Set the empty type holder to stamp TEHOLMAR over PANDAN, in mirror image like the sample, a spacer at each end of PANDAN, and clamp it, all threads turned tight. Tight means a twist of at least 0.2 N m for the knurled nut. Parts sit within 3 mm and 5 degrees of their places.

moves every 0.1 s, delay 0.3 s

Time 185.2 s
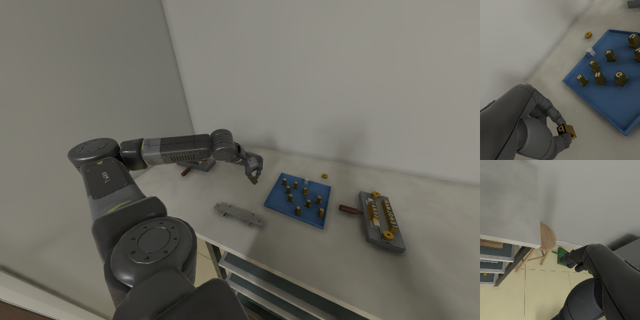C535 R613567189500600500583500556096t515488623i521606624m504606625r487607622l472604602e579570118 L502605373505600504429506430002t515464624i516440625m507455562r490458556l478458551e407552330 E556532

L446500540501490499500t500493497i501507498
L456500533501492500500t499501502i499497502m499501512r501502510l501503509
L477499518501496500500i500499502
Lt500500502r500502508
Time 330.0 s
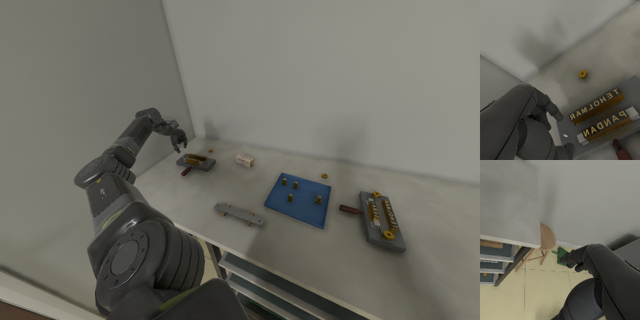C535 R613567189500600500583500556096t515488623i521606624m504606625r487607622l472604602e580570118 L419600428501600499466499406022t515479624i515428625m507457573r490460565l478460557e409565331 E556532

Ll501500501 B499501499
B495506494
B488517484
B480530472
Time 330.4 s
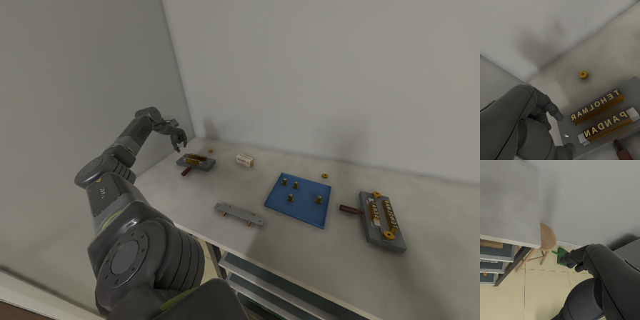C535 R613567189500600500583500556096t515488623i521606624m504606625r487607622l472604602e579570118 L419600428500600498466499406022t515479624i515428625m507457573r490460566l478461559e409565331 E556532

L496502502 B473541463
L495503503499500499500 B467549456
B465552453
B466551454
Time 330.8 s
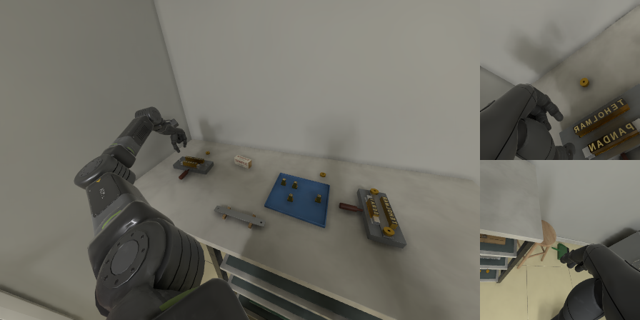C535 R612567189499600500583500556096t515488623i521606624m504606625r487607622l472604602e578569119 L418600429500600499466499406022t515479624i515428625m507457573r490460566l479461560e407565332 E555532

B470545459
B475538465
B483526475
B491514487
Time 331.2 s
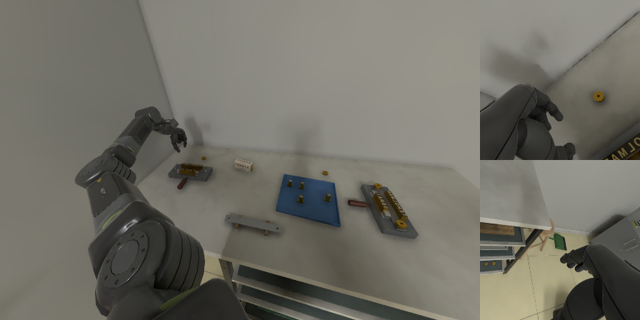C535 R613566189500600500583500556096t515488623i521606624m504606625r487607622l472604602e581570118 L420601428501600498466498406021t515479624i515428625m507457573r490460566l479461560e410565332 E556532

hold
hold
L502498498
hold
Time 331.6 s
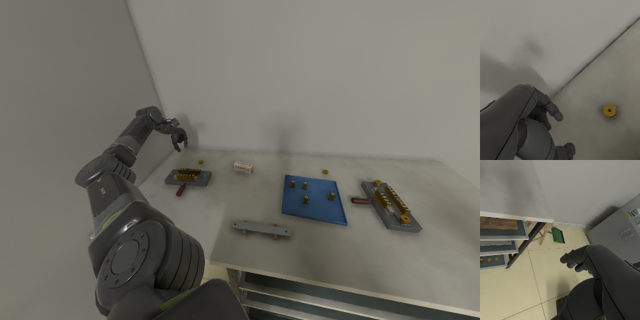C536 R614567188500600500583500556096t515488623i521606624m504606625r487607622l472604602e581570117 L421601428501600498466498406021t515479624i515428625m507457573r490460566l479461560e410565331 E556532

hold
hold
hold
hold
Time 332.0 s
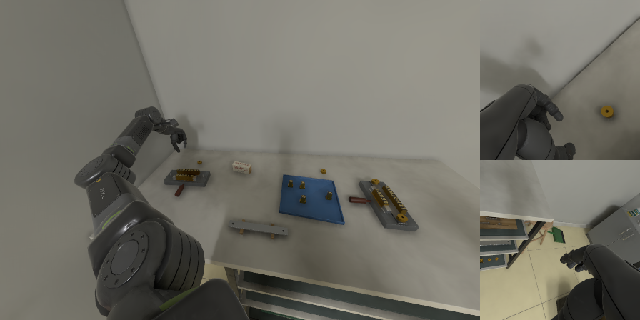C535 R613567189500600500583500556096t515488623i521606624m504606625r487607622l472604602e580570118 L419600428501600498466498406021t515479624i515428625m507457573r490460566l479461560e409565331 E556532

hold
hold
L501498500t500499500i500501500
L501495500t500495500i500505500
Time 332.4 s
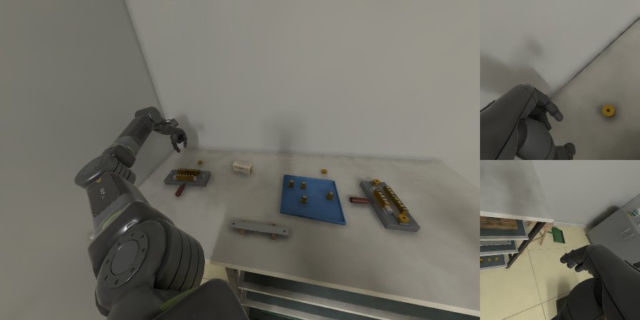C535 R613567189500600500583500556096t515488623i521606624m504606625r487607622l472604602e579570118 L419600428501600498466498406021t515479624i515428625m507457573r490460566l479461560e409565332 E556532

L501491500
L502489500t500495500i500505500
L502488500t500496500i500505500
L501490500t500497499i500504499
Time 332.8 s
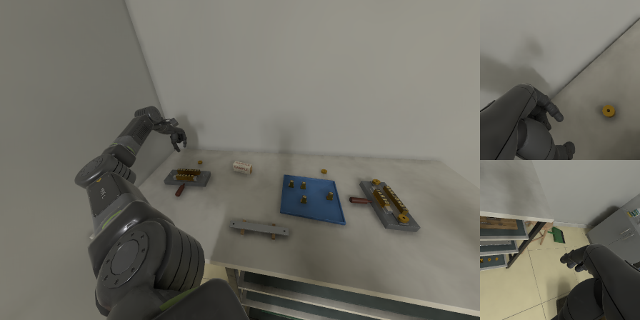C535 R613567189500600500583500556096t515488623i521606624m504606625r487607622l472604602e580570118 L419599428501600498466498406016t515475624i515431625m507457573r490460566l479461560e409565332 E556532

L501493500t500499500i500502500
Lt500497499i500503499
L501498499t500493498i501508498m500500498r500500498l500500498
Lt500500501i500501500m500500501r499500500l500501500
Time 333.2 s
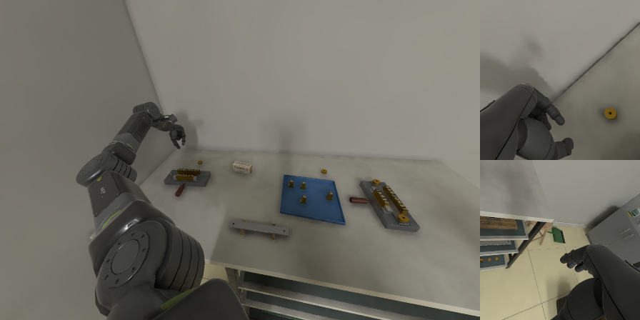C535 R613567189500600500583500556096t515488623i521606624m504606625r487607622l472604602e580570118 L419596428501600498466498406010t515471624i515436625m507457574r490460566l479461560e410564333 E556532

Lt500497499i500503499m499500500r500500499l500500499
Lt500503501i499495501m499500502r500500501l500500501
L505498500500501500500
L518495500500506501500t500503501m500500501
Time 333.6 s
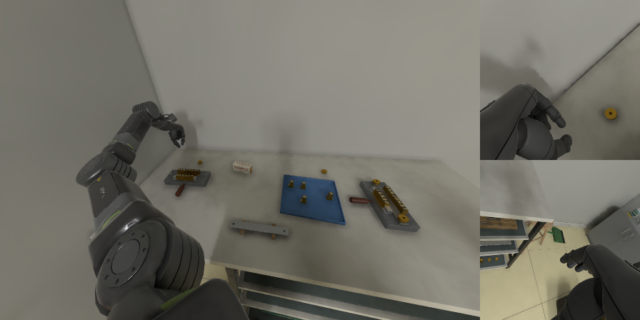C535 R613567189500600500583500556096t515488623i521606624m504606625r487607622l472604602e580570118 L419595428501600498466498406006t515469624i516439624m507457574r490460565l479461559e410564332 E556532

L543490500501517503500
L574484497501530505500
L603481488502542506500
L627482473502553508500
